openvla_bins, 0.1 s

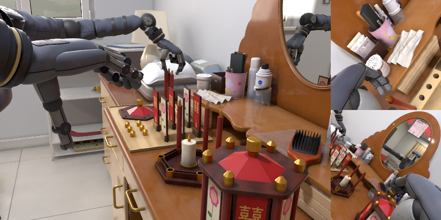R -95 -2 436, 30 69 66, 53 -69 49, 96, tips 15 -12 123, 21 106 124, 4 106 125, -13 107 122, -28 104 102. L 27 -164 1347, -1 95 33, -100 -3 6, 30, tips 15 -24 124, 24 -69 125, 6 -70 125, -10 -40 66, -21 -39 59. Base. Camera 462, 1 -95 -32

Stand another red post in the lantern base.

128 128 128 128 128 128 255 128 128 128 128 128 128 128 128 128 128 128 128 128 128 128 127 135 131 128 128 128 63 128 127 128 128 130 128 129 130 128 128 128 128 128 128 128 128 128 128
